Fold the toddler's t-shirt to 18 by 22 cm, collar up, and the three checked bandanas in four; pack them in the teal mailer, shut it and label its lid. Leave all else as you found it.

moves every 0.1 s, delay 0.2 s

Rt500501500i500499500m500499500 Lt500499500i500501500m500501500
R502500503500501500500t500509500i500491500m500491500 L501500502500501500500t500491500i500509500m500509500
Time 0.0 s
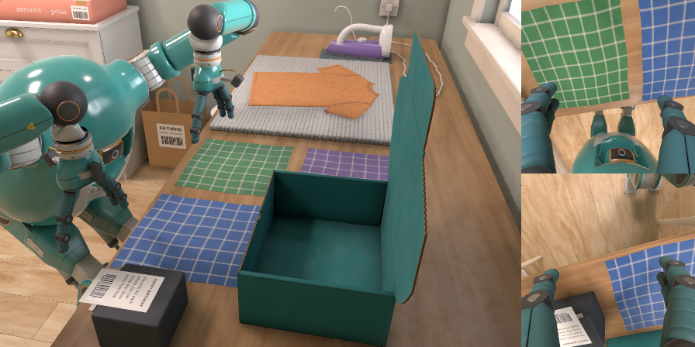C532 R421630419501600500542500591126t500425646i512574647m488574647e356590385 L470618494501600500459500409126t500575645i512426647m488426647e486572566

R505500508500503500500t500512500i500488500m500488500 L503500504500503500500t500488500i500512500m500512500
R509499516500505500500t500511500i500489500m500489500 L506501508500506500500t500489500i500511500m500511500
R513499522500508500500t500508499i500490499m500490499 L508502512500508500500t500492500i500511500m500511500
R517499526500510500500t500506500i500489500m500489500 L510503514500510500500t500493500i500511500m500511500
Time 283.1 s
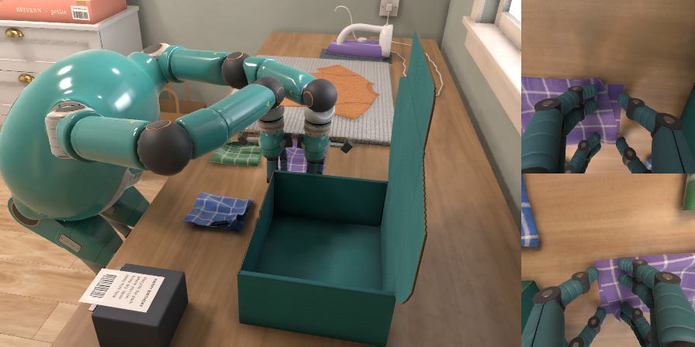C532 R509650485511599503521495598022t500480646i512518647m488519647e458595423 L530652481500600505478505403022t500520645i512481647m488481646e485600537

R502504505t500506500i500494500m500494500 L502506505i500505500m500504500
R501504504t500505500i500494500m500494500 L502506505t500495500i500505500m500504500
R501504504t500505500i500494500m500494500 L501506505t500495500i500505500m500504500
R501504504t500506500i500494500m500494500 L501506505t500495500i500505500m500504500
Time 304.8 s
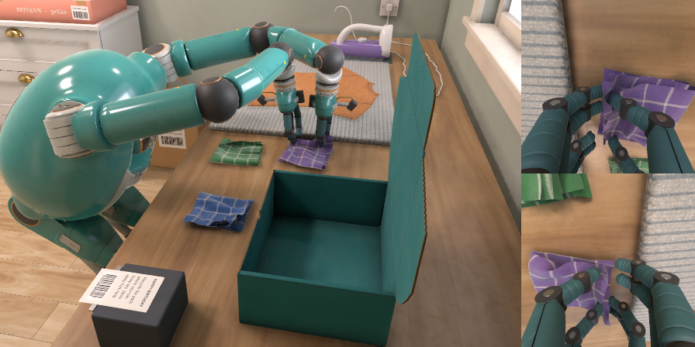C532 R522647540520598501521494598020t500481645i512518646m488518646e476593473 L541650533499600506478506403005t500511643i512489645m488489645e501594593

R501500505 L501501505
R500501503 L500501503t500507501i500494501m500494501
R501500501 L500500502
R501500500 Lm500495500
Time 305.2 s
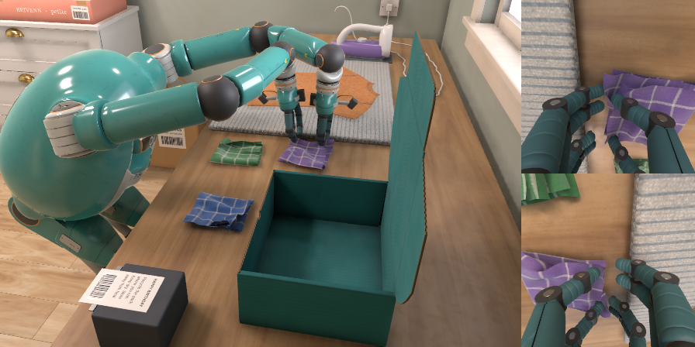C532 R523647542520598501521494598020t500481645i512518646m488518646e476594475 L542650536499600506478506403008t500513645i512488646m488488646e501594595

hold
R500500500
R500498501 L500498501
R501494503 L501494504
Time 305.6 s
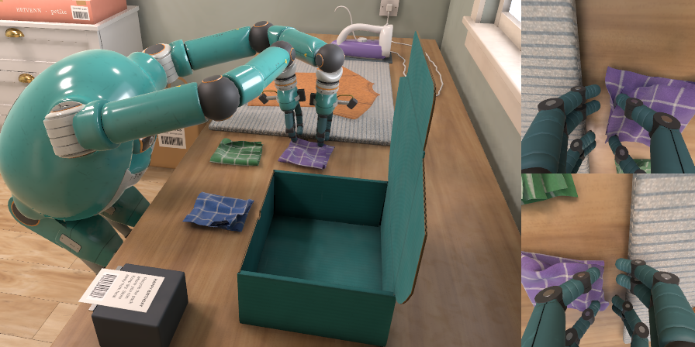C532 R523647542520598501521494598020t500481645i512518646m488518646e476594476 L542650536499600506478506403020t500519646i512482647m488482646e501594595

R501489505 L502488505
R500483505 L502482505
R500479504 L501479503
R500478502 L500477502
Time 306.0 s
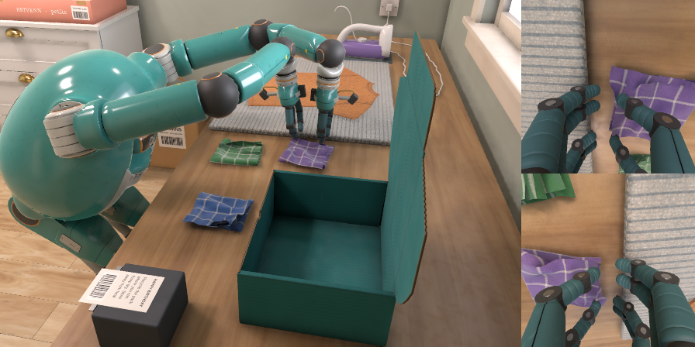C532 R523642544520598501521494598020t500481645i512518646m488518646e475592478 L543645538499600506478506403020t500519646i512482647m488482646e500592596

R499481501 L500479501
R499484501 L500484500
R499490500 L500490500
R500496500
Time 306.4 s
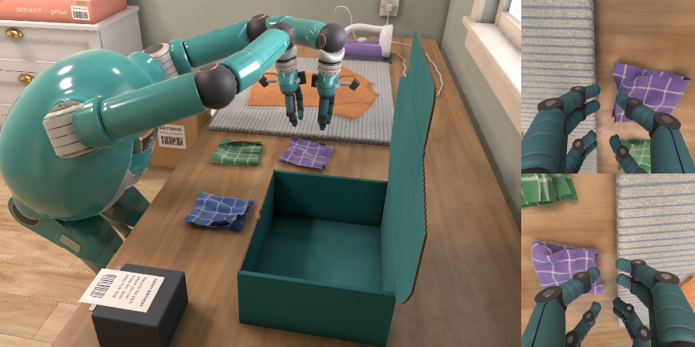C532 R523634545520598502521494598020t500481645i512518646m488518646e474588480 L543636539499600506478506403020t500519646i512482647m488482646e499589595

hold
hold
hold
R494499499t500491500i500510500m500510500 L494499498501500499500t500508500i500492500m500492500
R487498497502500500500t500482500i500518500m500518500 L487498497t500516500i500483500m500483500
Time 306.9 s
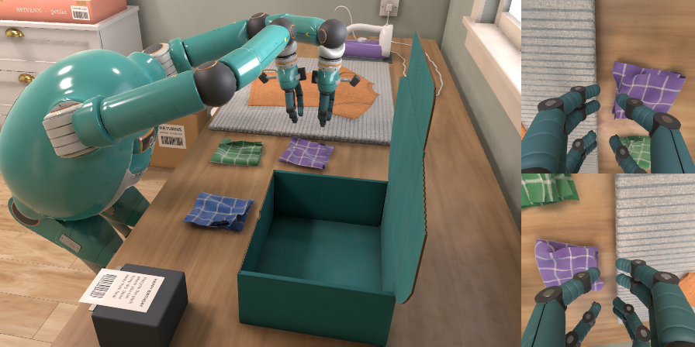C532 R523633545520598502521494598020t500481645i512518646m488518646e474587480 L543635539499600506478506403020t500519646i512482647m488482646e499588595

R479497494503499500500e499495477 L479497495503500500500t500516500i500483500m500483500
R473498492503499500500t500490500e498493474 L472498493504500500500
R469498491504499500500 L468498491504500500500m500495500
R467498491505499500500m500502500 L466498492504500500500
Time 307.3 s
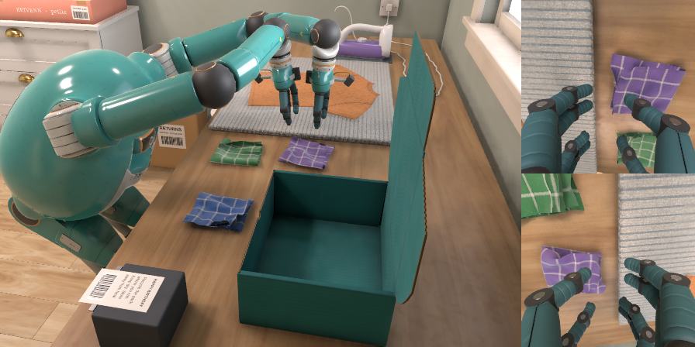C532 R516632543520598504520492598051t500465645i512533646m488533646e474585471 L536634537500600509478509403050t500534646i512467647m488467647e499586596

R467500491505500500500 L466500492505500500500
R467500491504500500500 L467501493505500500500
R466502492504499501500e495498478 L467502493504500501500
R466505492504499501500 L467504493504500501500
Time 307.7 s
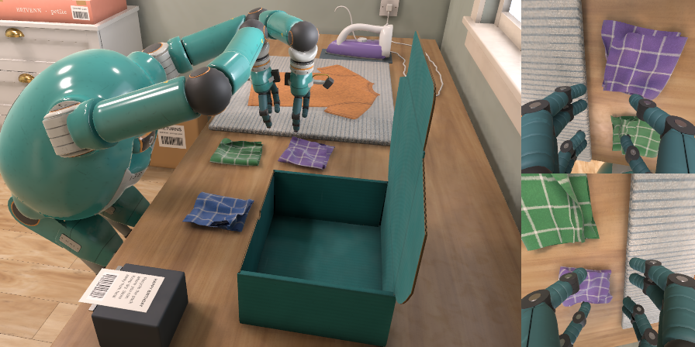C532 R502632539521597511519485597055t500463645i512535646m488536646e472585459 L521634534501599516478516404055t500537646i512464647m488464647e498584596

R466508492504499501500 L467508493504500500500e499495491
R467511492504499500500 L468511493504501500500e499496492
R469512493503500500500 L470513494504500500500
R472512494503500501500 L474513495503500500500
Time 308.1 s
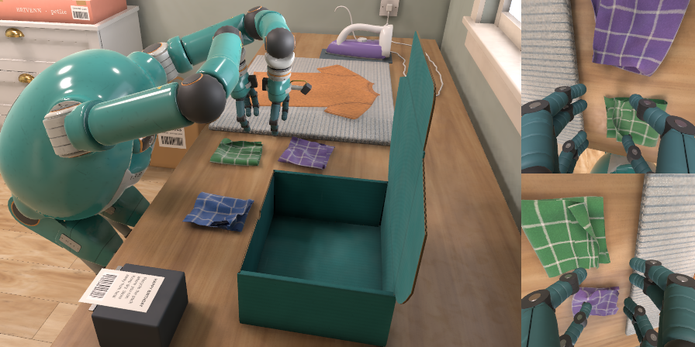C532 R487634536521596517518479596055t500463645i512535646m488536646e470586450 L507637531501598522478521405055t500537646i512464647m488464647e498583593

R478510496503499501500 L480511497502500501500
R485508497 L486508498502500501500
R493504498 L493504498
hold
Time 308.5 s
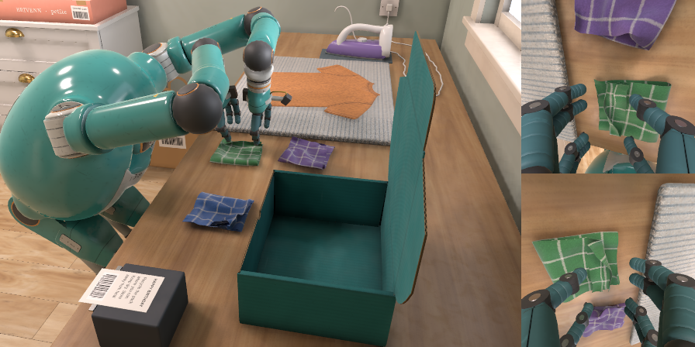C532 R476639534521595522517475595055t500463645i512535646m488536646e469588446 L496642530501597526478525406055t500537646i512464647m488464647e498583589

R500500500 L500500500
hold
hold
R499502501501500501500 L501501500500500499500
R497503501501500502500 L502503500
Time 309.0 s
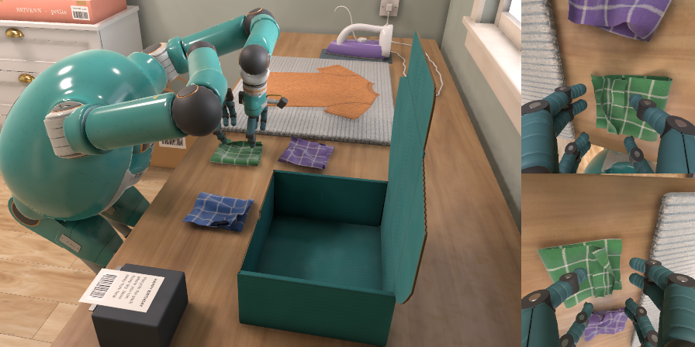C532 R475640533520595522517475595055t500463645i512535646m488536646e469588446 L495642529501596527478526406055t500537646i512464647m488464647e498583589

R496504501501500503500 L503506500499500498500
R495506502501500505500 L503508500499500497500
R496508503501500505500e501503500 L503509501499500497500
R497509502500500504500e501502500 L502509501500500498500
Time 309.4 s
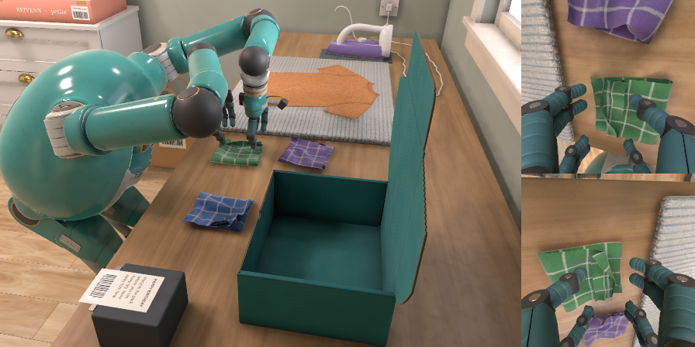C532 R474641534517596523518474595055t500463645i512535646m488536646e470590446 L496644529503597526478526406055t500537646i512464647m488464647e498584589

R498508502500500502500e502504503 L502509502
R498508502 L501508501
R498507502 L501507501
R499506501 L501505501
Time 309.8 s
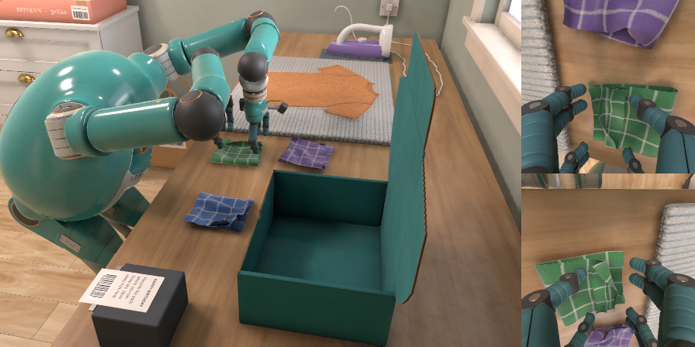C532 R472645535512596524519474595055t500463645i512535646m488536646e470591446 L497648530505597526479526406055t500537646i512464647m488464647e499586590

L500502501
R500501500
L500500500
hold
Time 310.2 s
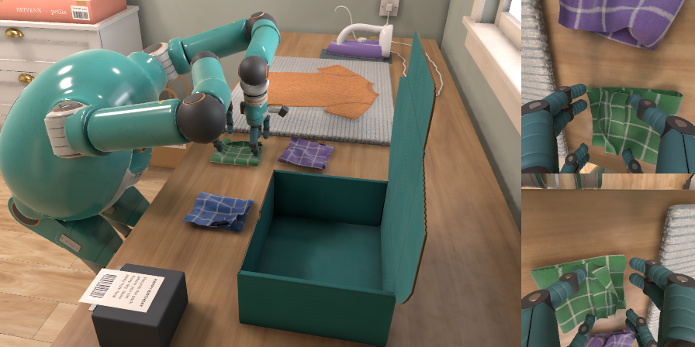C532 R472647535512596524519474595055t500463645i512535646m488536646e471592447 L497650530505597526479526406055t500537646i512464647m488464647e499586590

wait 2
R500500501 L500500501
R501500503 L501501501
R501499504 L501501503
R501499505 L502501504
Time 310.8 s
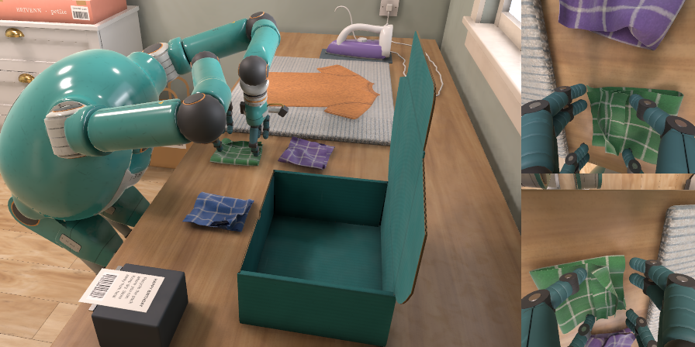C532 R472647536512596524519474595055t500463645i512535646m488536646e471592447 L497650530505597526479526406055t500537646i512464647m488464647e499587590

R502499506 L502501505
R502499506 L501501505
R501499506 L501500506t500501500
R501498506 L501500506
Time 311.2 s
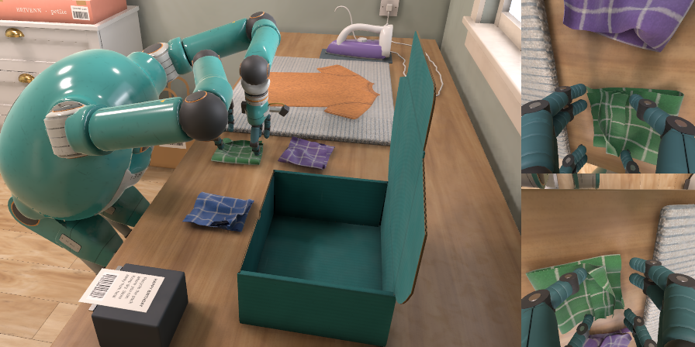C532 R473647538512596524519474595055t500463645i512535646m488536646e472592450 L498650532505597525479526406055t500537646i512464647m488464647e499587592

R502498506 L501500506
R501498506 L501499506
R501498506 L502499506
R501498506 L502498506
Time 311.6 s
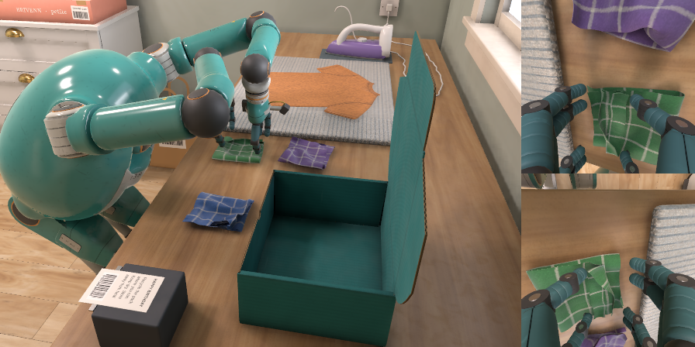C532 R473646541512596524519474595055t500463645i512535646m488536646e472592452 L498650535505597525479526406056t500537646i512464647m488464647e499587595

R501499506 L501498506
R501499505 L501498505
R500499503 L501498504
R500499502 L501498503
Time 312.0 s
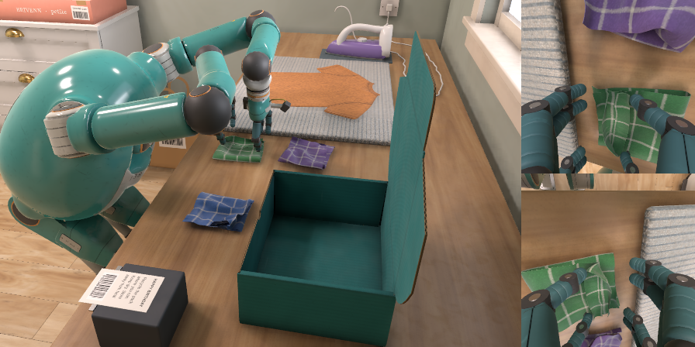C532 R474645543512596524519474595055t500463645i512535646m488536646e473591455 L499649537505597526479526406056t500538646i512464647m488464647e499587597

hold
L500500500
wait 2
R501500501 L500499501
R501499503 L500498502
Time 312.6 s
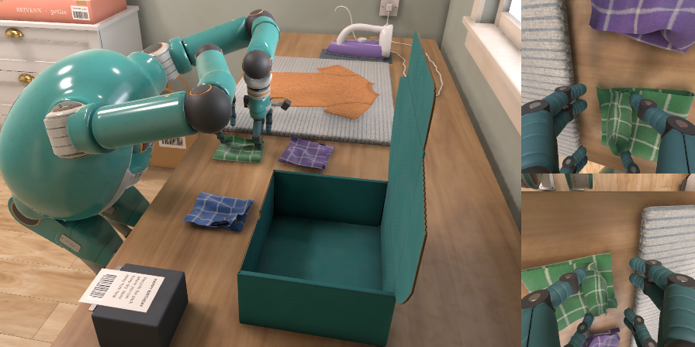C532 R474645544512596524519474595055t500463645i512535646m488536646e473591455 L499648538505597526479526406056t500538646i512464647m488464647e498586598

R501498504 L500497504
R501498505 L501497506
R502498506 L501497507
R502498507 L501497507
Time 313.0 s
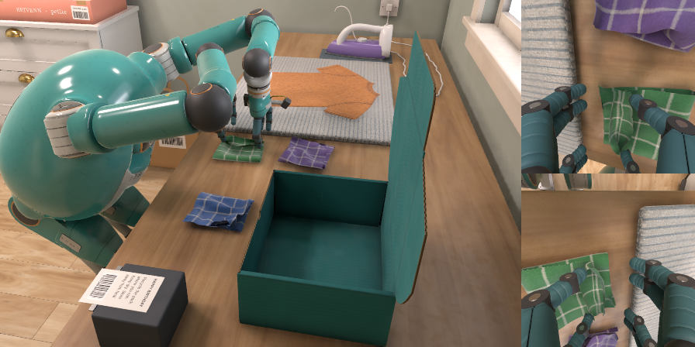C532 R474644545512596524519474595055t500463645i512535646m488536646e473591457 L500647540505597526479526406056t500538646i512464647m488464647e498586600

R502498508 L501497507e497495507
R502498508 L501498508
R502499507 L501499508
R502500507 L501500508
